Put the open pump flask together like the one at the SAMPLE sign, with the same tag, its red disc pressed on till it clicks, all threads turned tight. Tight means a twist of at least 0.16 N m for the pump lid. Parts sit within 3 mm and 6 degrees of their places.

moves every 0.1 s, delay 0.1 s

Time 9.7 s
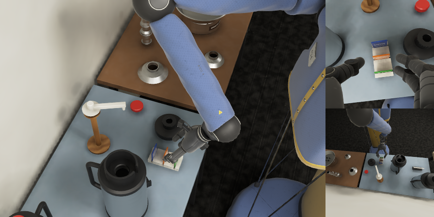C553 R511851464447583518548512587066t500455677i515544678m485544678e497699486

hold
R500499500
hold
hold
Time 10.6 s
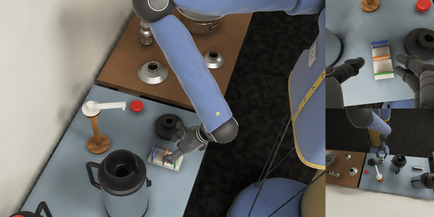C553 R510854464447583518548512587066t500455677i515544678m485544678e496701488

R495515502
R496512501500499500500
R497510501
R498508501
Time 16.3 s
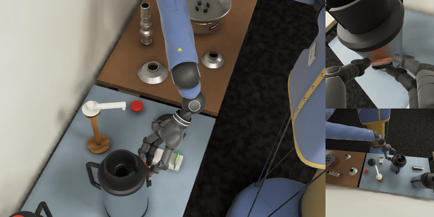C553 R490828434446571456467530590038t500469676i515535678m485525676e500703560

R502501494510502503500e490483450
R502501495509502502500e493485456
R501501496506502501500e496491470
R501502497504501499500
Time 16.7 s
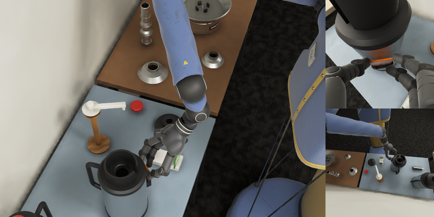C553 R490829432442575467468517593038t500469676i515535678m485525676e496697540

R501503498504501498500
hold
R501500497501500499500
R501499498
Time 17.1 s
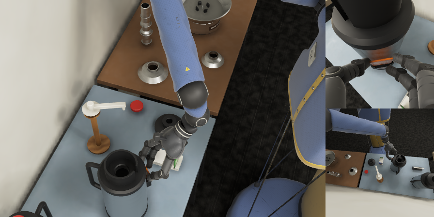C553 R490830432443577471470513594038t500469676i515535678m485525676e495695533

R501499499501500500500
hold
hold
R500500499500499499500
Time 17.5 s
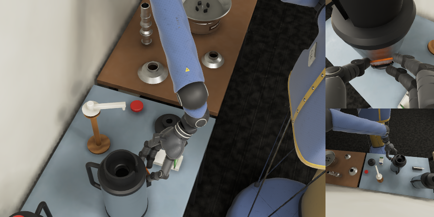C553 R490831431444578472469512594038t500469676i515535678m485525676e495694533

R499502499501498497500
R500505499501499497500
R500506498501500498500
R501505498501500498500
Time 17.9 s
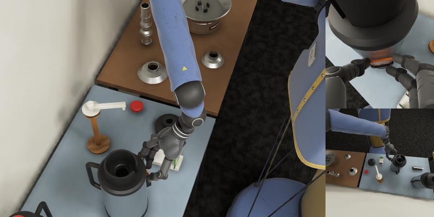C553 R490832431446580472468512594038t500469676i515535678m485525676e495695535

R501503498t500506499i500490498
Rt500502500i500497500
Rt500499500i500501500m500501500
Rt500498500i500502500m500502500
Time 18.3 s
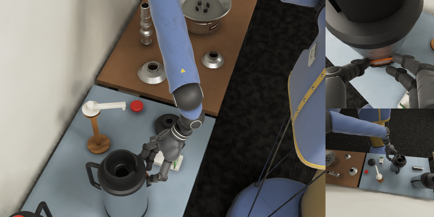C553 R490834431448581472469512594039t500469676i515535678m485525676e495696534

R501499499t500497500i500503500m500504500
Rt500496500i500504500m500505500
Rt500496500i500503500m500505501
Rt500497500i500499500m500507501
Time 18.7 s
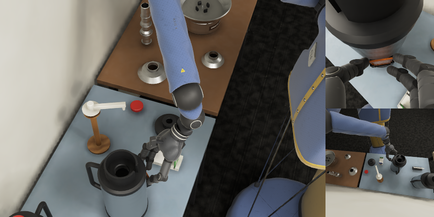C553 R490834431448581472469512594045t500465676i515538678m485528676e495696534

Rt500498500m500506501
Rm500505501
Rt500499500
hold
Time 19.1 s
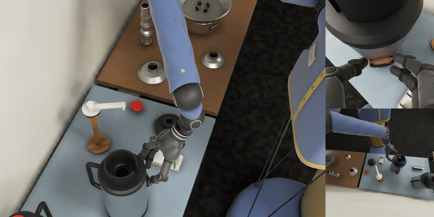C553 R490834431448581472469512594052t500462676i515538678m485535678e495696534

Rm500501500
hold
Rm500501500
R502498500t500498500i500501500m500502500
R507493502
R512486506
R514477514501501500500
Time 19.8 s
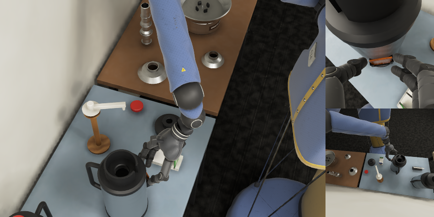C553 R491833432448581472468512594055t500461676i515538678m485538678e495695535

R511469522e509467514
R499466527502503499500e512464523
R486468530503504499500e514469531
R478469531503504499500e517470535
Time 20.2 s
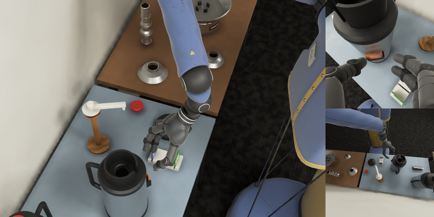C553 R494821441447581474471511595056t500460676i515538678m485538678e498683541

R476470530503505499500e517474534
R476469530503505499500e518475533
R476470530503505499500e519476532
R475472531503505499500e519480531
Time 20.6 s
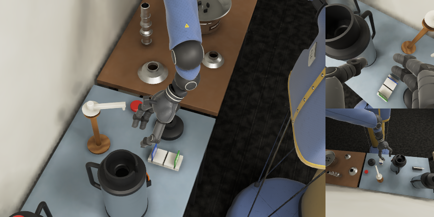C553 R483808455447583481477508597056t500460676i515538678m485538678e506670555

R474476532503505500500t500504500i500495500m500496500e518485530
R472483535503505500500t500510500i500494500m500495500e517490530
R472492535503505499500t500505500m500495500
R473499534503505499500t500505500i500494500m500495500
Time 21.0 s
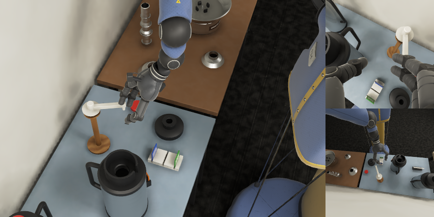C553 R471798471447584488485504599049t500464677i515535678m485535678e514662568

R475505530503504500500t500503500i500495500m500495500
R482506522502503500500t500502500i500498500m500499500
R489504514502502500500t500505499i500496499m500497499
R495502506t500501500i500498500m500499500
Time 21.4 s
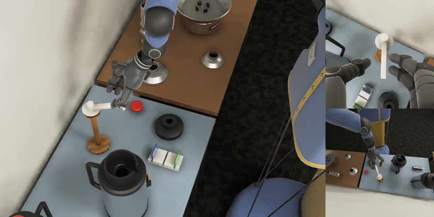C553 R460800484448585494491501600038t500469676i515530678m485530678e517664577

Rt500505499i500495499m500496499
R502499499500501501500t500499500i500501500m500499500
hold
R501499499500500500500
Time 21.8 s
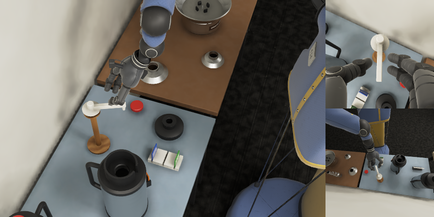C553 R458800486447585496492500600032t500473676i515526678m485528677e517665578

Rt500499501
R501500498
R502506499500499500500
R503514499
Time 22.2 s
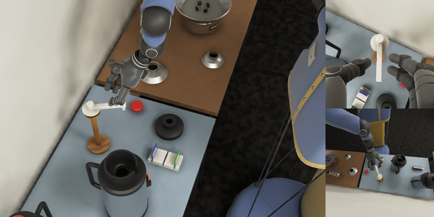C553 R458801486447585496492500600036t500470677i515529678m485528677e517665578

R504521500500499500500e494526509
R503523500500498500500e495536515
R503520500e496531513
R502515500
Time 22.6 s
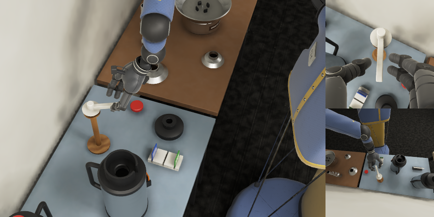C553 R459810486448585495490500599036t500470677i515529678m485528677e515675581

R502506498
R502501498
hold
hold
